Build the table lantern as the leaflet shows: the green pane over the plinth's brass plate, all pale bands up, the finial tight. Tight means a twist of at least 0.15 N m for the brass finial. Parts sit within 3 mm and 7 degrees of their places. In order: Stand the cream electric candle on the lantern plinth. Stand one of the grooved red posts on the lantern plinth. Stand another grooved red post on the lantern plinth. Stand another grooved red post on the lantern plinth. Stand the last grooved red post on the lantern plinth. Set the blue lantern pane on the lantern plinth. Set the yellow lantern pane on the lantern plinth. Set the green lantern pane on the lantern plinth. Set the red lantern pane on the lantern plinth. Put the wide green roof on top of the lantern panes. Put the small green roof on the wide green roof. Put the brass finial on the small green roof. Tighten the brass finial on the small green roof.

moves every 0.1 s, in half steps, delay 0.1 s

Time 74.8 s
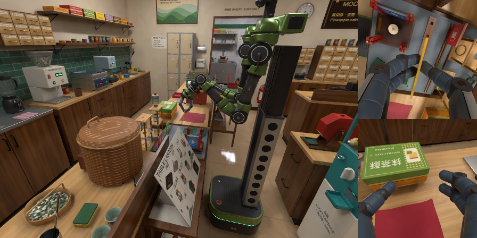C526 R521619655426553541540486590065t500458645i512541646m488541646e636608598 L513612520491599486400491503000t500510643i512497644m488494645e599607497

L517550458485502470500
L508532482
Li500516491m500513494
hold
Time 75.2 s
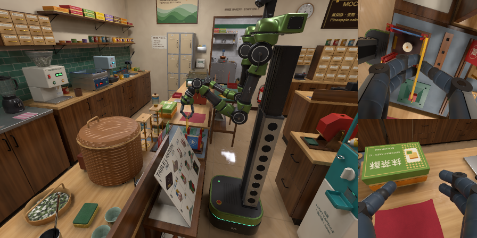C526 R520619655426553541540486590065t500458645i512541646m488541646e636608598 L516620513507597478400508504000t500510643i512497644m488494645e599607496

hold
hold
hold
hold
hold
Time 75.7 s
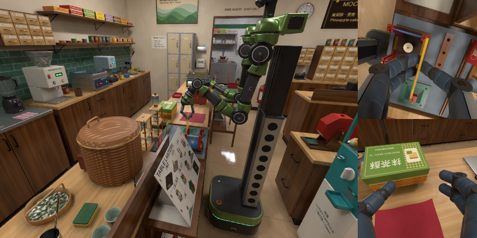C526 R520619655426553541540486590065t500458645i512541646m488541646e636608598 L516620512507597478400508504000t500510643i512497644m488494645e599607496

L502500502
hold
hold
hold
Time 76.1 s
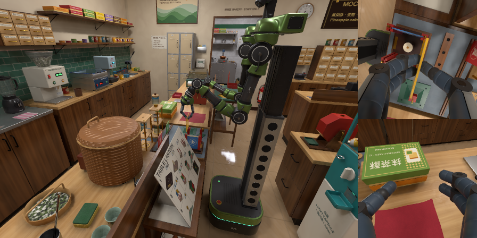C526 R520619655426553541540486590065t500458645i512541646m488541646e636608598 L516620513507597478400508504000t500510643i512497644m488494645e599607496

hold
L504504496500502502500i500517490
L506510496
L506516496500502502500
L504520496500502502500
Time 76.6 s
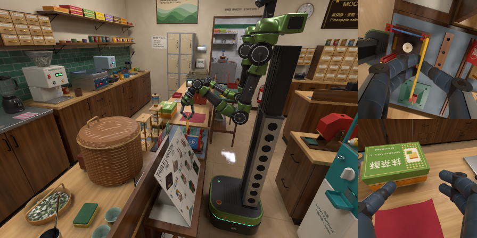C526 R520619655426553541540486590065t500458645i512541646m488541646e636608598 L516621513506597478400507505000t500510643i512497644m488494645e600607496

L502522498
L502524498
L502522500
L502520500
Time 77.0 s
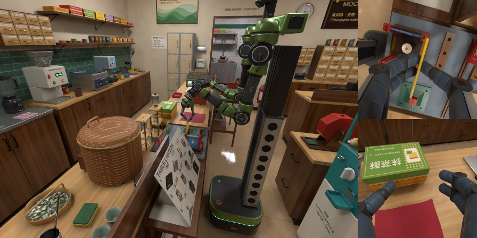C526 R520619655426553541540486590065t500458645i512541646m488541646e636608598 L516625512505597478400507506000t500510643i512497644m488494645e603608495

L502514498
Lt500483492i500517490
hold
hold
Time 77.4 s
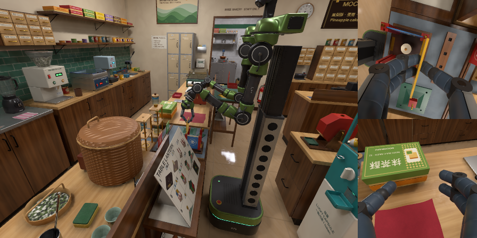C526 R520619655426553541540486590065t500458645i512541646m488541646e636608598 L516627512505597478400507506000t500510644i512498644m488494645e604608494

hold
hold
L504498500
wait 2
L504512500502498502500
L504530500
L504558498
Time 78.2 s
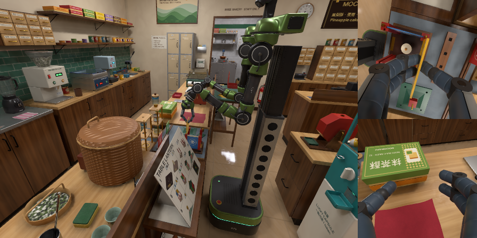C526 R520619655426553541540486590065t500458645i512541646m488541646e636608598 L517627513505597478400506506000t500510644i512498644m488494645e604608494

L502578498
L504594498i500518489
L502596500
L504580500
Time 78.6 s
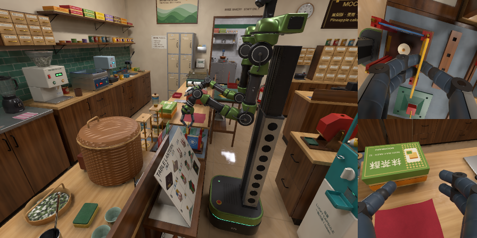C526 R520619655426553541540486590065t500458645i512541646m488541646e636608598 L517639512505597478400506505000t500510644i512498644m488494645e608608493

L502558500
L502534500
L502520498
L502510498
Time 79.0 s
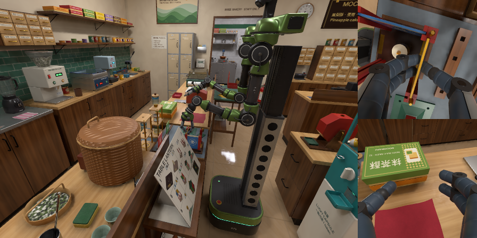C526 R520619655426553541540486590065t500458645i512541646m488541646e636608598 L517650513505598478400506505000t500510644i512498644m488494645e611608492

hold
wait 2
Lt500491497i500509495m500507497
Lt500501500i500501500m500501500
Lt500501500i500499500m500499500
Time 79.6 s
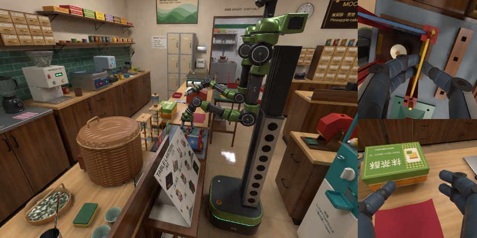C526 R520619655426553541540486590065t500458645i512541646m488541646e636608598 L517651513504598478400506505000t500511644i512497644m488493646e611608491

Lt500502500i500497500m500497500
Lt500503500i500496500m500496500
Lt500509500i500488501m500489500
Lt500511501i500485502m500487501
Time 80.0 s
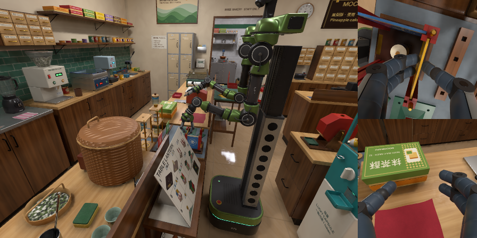C526 R520619655426553541540486590065t500458645i512541646m488541646e636608598 L517652513505598478400506505005t500514644i512494644m488490646e611608491

Lt500507501i500487502
hold
Li500496501
L502486500
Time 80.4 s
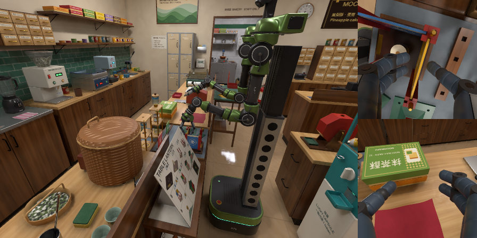C526 R520619655426553541540486590065t500458645i512541646m488541646e636608598 L517652512505598478400506505027t500523645i512480646m488479647e611608491

L502462500t500501500
L494440510500498502500i500499500
L477426527500494502500
L455434557498490504500
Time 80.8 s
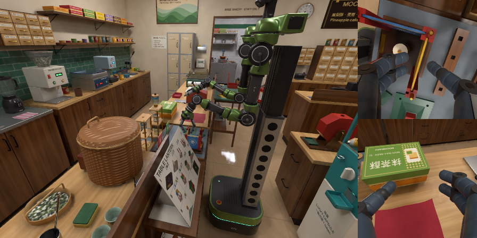C526 R520619655426553541540486590065t500458645i512541646m488541646e636608598 L516646513504598478400505504028t500524645i512478646m488478647e610608492

L428452588496486504500
L411476612496484506500
L401492624496482506500
L399504626496480508500
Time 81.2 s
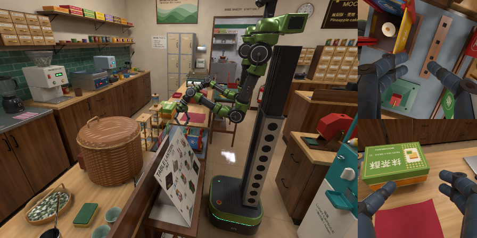C526 R520619655426553541540486590065t500458645i512541646m488541646e636608598 L504638527504597477400503497029t500524645i512478646m488478647e596607499

L401510626496480508500
L405516620496482508500
L411520614498484508500
L424526596498486506500
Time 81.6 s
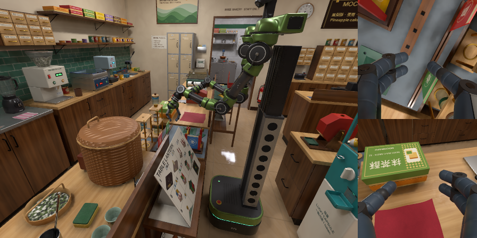C526 R520619655426553541540486590065t500458645i512541646m488541646e636608598 L488641548503597474401499485029t500524645i512478646m488478647e577599514

L440530573500488506500
L463526547
L482516522
hold
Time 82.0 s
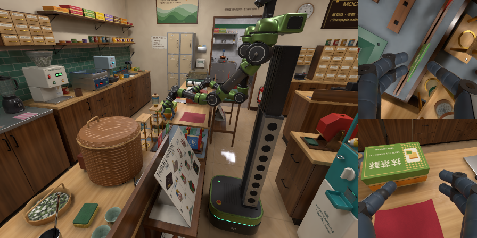C526 R520619655426553541540486590065t500458645i512541646m488541646e637608598 L478645560502596473402497479029t500524645i512478646m488478647e564589526

L500500498500500502500
hold
hold
L500516498t500497500i500504500m500505500
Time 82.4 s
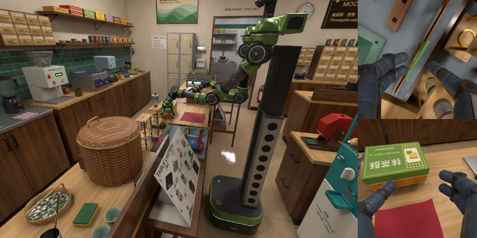C526 R521619655426553541540486590065t500458645i512541646m488541646e637608598 L477646561502596473402496479029t500524645i512478646m488478647e563588527

L500534498t500496500
L500546498t500496500i500504500m500505500
L500546498t500496500i500505500m500506500
L502540496t500496500m500505500
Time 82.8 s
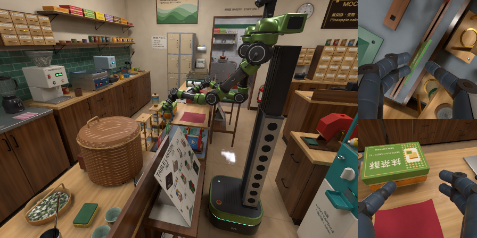C526 R520619655426553541540486590065t500458645i512541646m488541646e636608598 L477651561502596473402496479020t500520645i512482646m488483647e562587528

L502534496t500496500i500505500m500506500
Lt500496500i500505500m500506500
L502510498t500496500i500505500m500506500
Lt500496500i500505500m500506499
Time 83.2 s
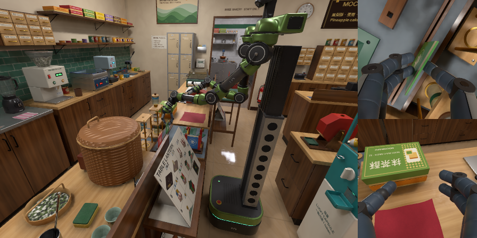C526 R520619655426553541540486590065t500458645i512541646m488541646e637608598 L477656560502596473402496479010t500515645i512488647m488490647e562587528

Lt500501500i500505500m500501499
Li500505500
Li500505500
Lt500490496i500505497m500508497
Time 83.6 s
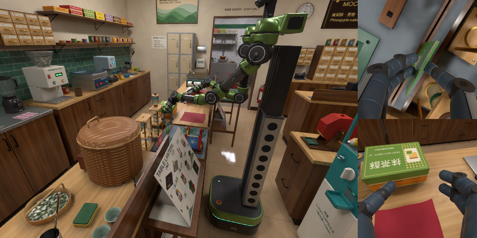C526 R520619655426553541540486590065t500458645i512541646m488541646e637608598 L477657560502596473402496479007t500516645i512493647m488490647e562587528

L502494498t500481492i500510494m500514494
L502472498t500476488i500514492m500520491
L502446498t500479489i500511494m500521490
L512414488500500500500t500481490m500522489
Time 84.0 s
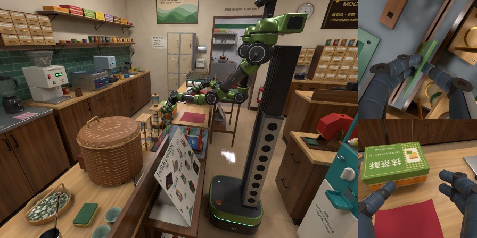C526 R520619655426553541540486590065t500458645i512541646m488541646e636608598 L477655560502596473402496479000t500510644i512499643m488490647e562587528

L529396475500502498500m500520490
L555390453500506496500i500513493m500516492
L578394434498508496500i500514493
L598406416498510494500
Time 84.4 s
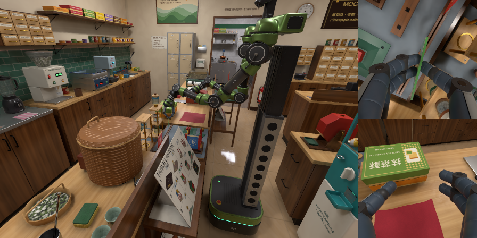C526 R520619655426553541540486590065t500458645i512541646m488541646e637608598 L482639557502596473402497481000t500510644i512497644m488495645e567591524

L610418405498512494500
L616430399498512492500
L618440397496512492500
L620450397496512492500
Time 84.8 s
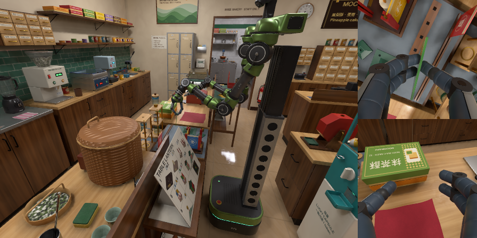C526 R520619655426553541540486590065t500458645i512541646m488541646e636608598 L499625542502596473401499488000t500510644i512497644m488495645e580601513

L622456395496514492500
L624464395496514492500t500482491i500515492m500515493
L626472393496514492500
L622484399496512492500
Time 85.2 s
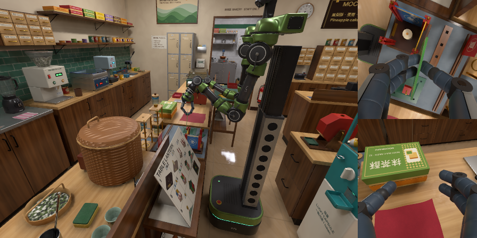C526 R520619655426553541540486590065t500458645i512541646m488541646e636608598 L519618525503596472400502495000t500510644i512497644m488494646e595607501

L612494405496512492500
L590510424
L563522445498506496500
L537522471
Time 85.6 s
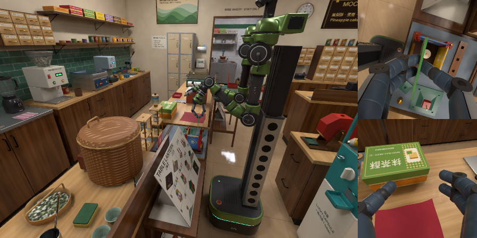C526 R521619655426553541540486590065t500458645i512541646m488541646e636608598 L536618510505595470400506502000t500510644i512497644m488494646e613608490

hold
L506504496i500516491
hold
hold
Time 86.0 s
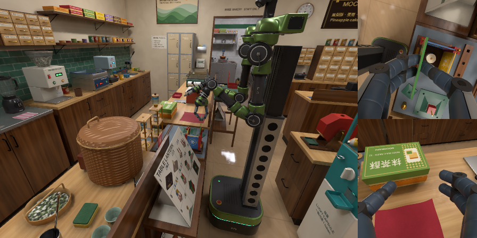C526 R520619655426553541540486590065t500458645i512541646m488541646e636608598 L539620508505595470400506503000t500510644i512497644m488494646e620607486

hold
L506506498500504500500
L508512496500508502500
L508518496500508502500
L506520498
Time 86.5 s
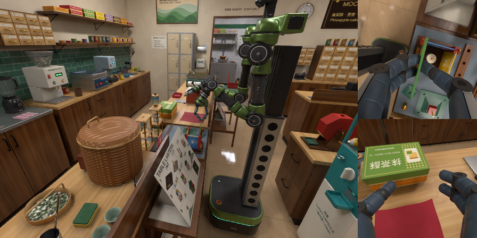C526 R520619655426553541540486590065t500458645i512541646m488541646e636608598 L540621508505595469400506504000t500510644i512498644m488494646e621607485

L504524498
L502524500
L502524500
L502520500t500483492i500517490
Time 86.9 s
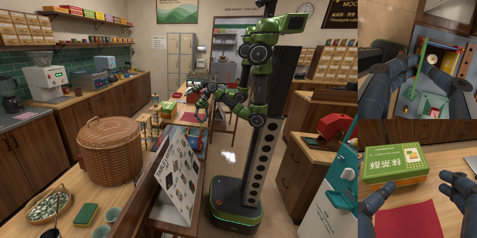C526 R520619655426553541540486590065t500458645i512541646m488541646e636608598 L540625507503595469400506506000t500510644i512498644m488494646e624607484

hold
L502506498
hold
hold
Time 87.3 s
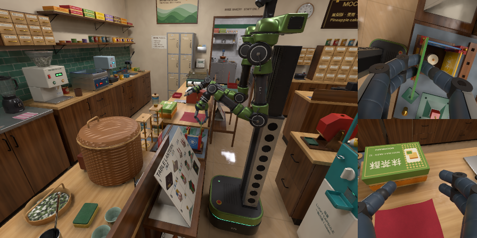C526 R520619655426553541540486590065t500458645i512541646m488541646e636608598 L540627507503595469400506506000t500511644i512498644m488495646e625606483

hold
L502512500502500502500
L504530500
L504558500
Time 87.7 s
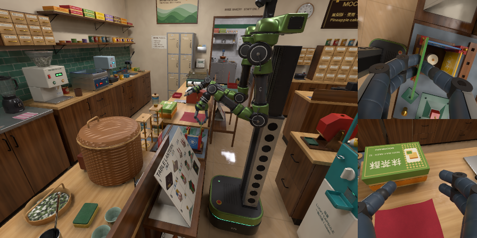C526 R520619655426553541540486590065t500458645i512541646m488541646e636608598 L540628507503595470400505506000t500511644i512498644m488495646e625606483

L504578498
L504594498
L502596498
L502580500
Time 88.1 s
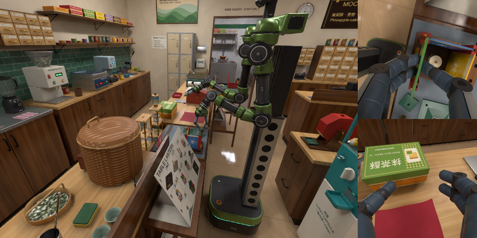C526 R520619655426553541540486590065t500458645i512541646m488541646e636608598 L540641507503595470400505506000t500511644i512498644m488495646e629605481

L502556500
L502534500
L502520498i500517489m500514493
L502510498
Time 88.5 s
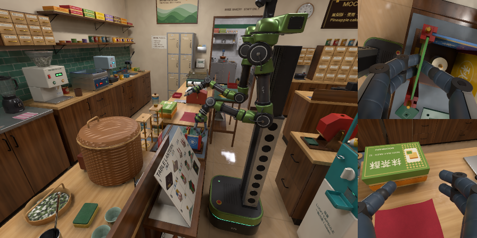C526 R520619655426553541540486590065t500458645i512541646m488541646e636608598 L540651507503595470400505506000t500511644i512498644m488495646e630605480

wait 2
Lt500487494i500513492m500511495
Lt500495499i500505498m500504499
Lt500501500i500499500m500499500
Lt500502500i500498500m500498500
Lt500503500i500497500m500497500
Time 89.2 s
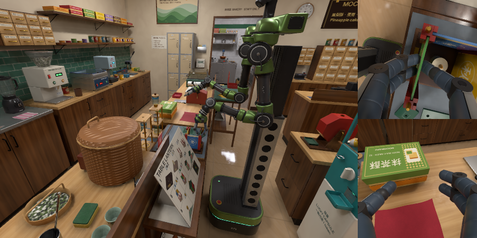C526 R520619655426553541540486590065t500458645i512541646m488541646e636608598 L540652507502595470400505506000t500512644i512496644m488493646e631605480

Lt500504500i500496500m500496500
Lt500512501i500485502m500486500
L502500500t500509501i500485502
Li500488502
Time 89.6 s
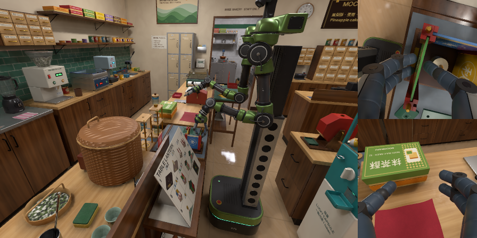C526 R520619655426553541540486590065t500458645i512541646m488541646e636608598 L540652507503595470400505506017t500521645i512487645m488485646e631605480

Li500494501
L502494500i500497501m500498500
L502474498
L498452498
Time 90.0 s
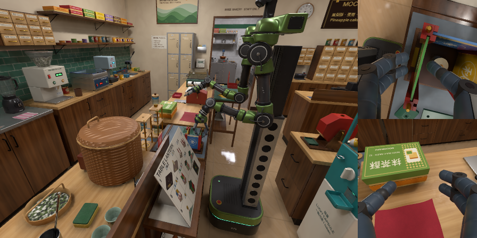C526 R520619655426553541540486590065t500458645i512541646m488541646e636608598 L540652507503595470400505506028t500523645i512479646m488478646e631605480

L478434499500498502500i500499500
L450430503500494502500
L410442506502490504500
L376462507502486504500
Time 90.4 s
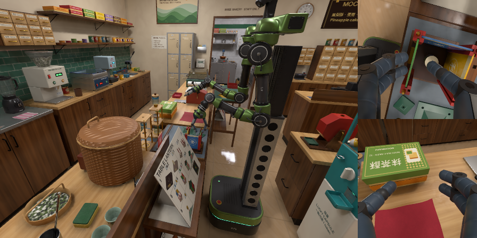C526 R521619655426552541540486590065t500458645i512541646m488541646e636608598 L535642508502595470400504505028t500523645i512478647m488478646e627606482

L354482509502484504500
L344492508502484506500
L342500508502484506500
L342504506502484508500
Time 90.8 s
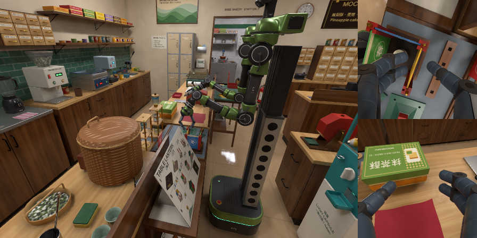C526 R520619655426553541540486590065t500458645i512541646m488541646e636608598 L512639509503596472400502496029t500523645i512478646m488478646e608608493

L344510506502482508500
L346514506500484508500
L354520509502484508500
L366524509502486506500
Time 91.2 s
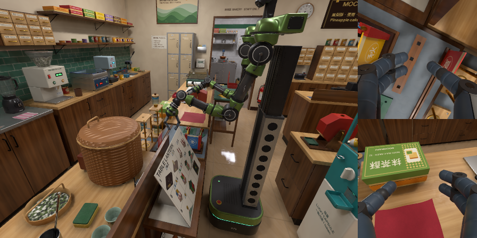C526 R520619655426553541540486590065t500458645i512541646m488541646e636608598 L486641511503596473401499486029t500523645i512478646m488478646e585604500

L394526506502488506500
L422526504
L458518501500496504500
L482510502
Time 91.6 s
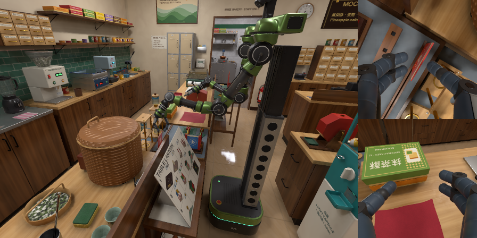C526 R520619655426553541540486590065t500458645i512541646m488541646e636608598 L468645512503596473402497480029t500523645i512478646m488478646e568597505

hold
hold
hold
hold
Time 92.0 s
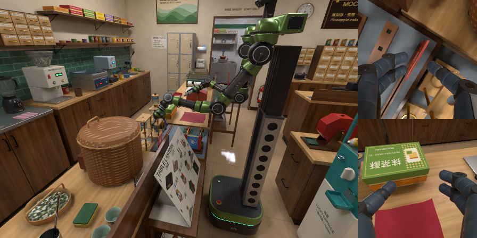C526 R520619655426553541540486590065t500458645i512541646m488541646e637608598 L466646512502596473402496479029t500523645i512478646m488478646e565596505

hold
L502516498t500496500i500504500m500503500
L502534498i500505500m500504500
L502546496t500495500i500505500m500504500
L500546498t500495500i500505500m500504500
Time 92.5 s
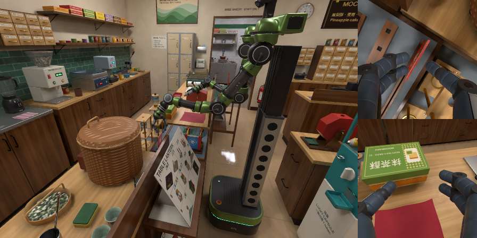C526 R520619655426553541540486590065t500458645i512541646m488541646e636608598 L466648512502596473402496479024t500521645i512480647m488480646e565596505

L500540498t500496500i500505500m500504500
L502534500t500495500i500505500m500504500
L502522500t500496500i500505500m500504500
Lt500495500i500505500m500504500
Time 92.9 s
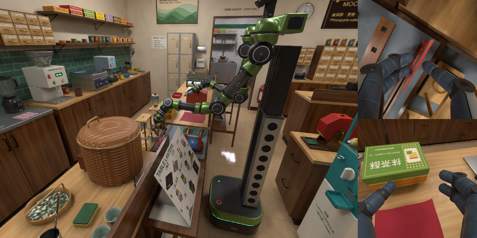C526 R520619655426553541540486590065t500458645i512541646m488541646e636608598 L466655512502596473402496479013t500515645i512486647m488484646e565596505

Lt500495500i500505500m500504500
Lt500495500i500505500m500504500
Lt500501500i500505500m500499500
Lt500495498i500503499m500504499
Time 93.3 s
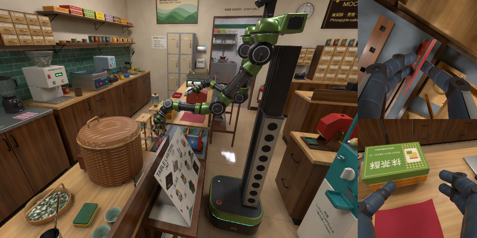C526 R520619655426553541540486590065t500458645i512541646m488541646e636608598 L466657512502596473402496479004t500511646i512492647m488487647e565596505

Lt500486493i500508495m500512495
L502496498t500478488i500514492m500518492
L502474498t500479488i500514493m500520491
L504448498500500506500i500513493m500521491
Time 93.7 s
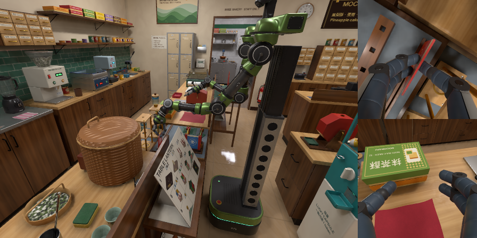C526 R520619655426553541540486590065t500458645i512541646m488541646e636608598 L466657512502596473402496479000t500508644i512496645m488487647e565596505

L514426500501504526500m500521490
L530420503501510552500m500519491
L552424505496522576500i500516492m500515493
L570430506490534588500
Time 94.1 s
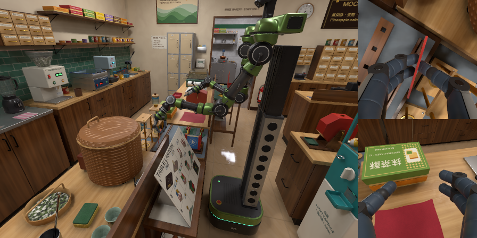C526 R520619655426553541540486590065t500458645i512541646m488541646e637608598 L467647512490596474403485481000t500507644i512495645m488491645e573600504

L584438508486548590500
L592444510482560584500
L596452512482570568500
L598456514485576554500
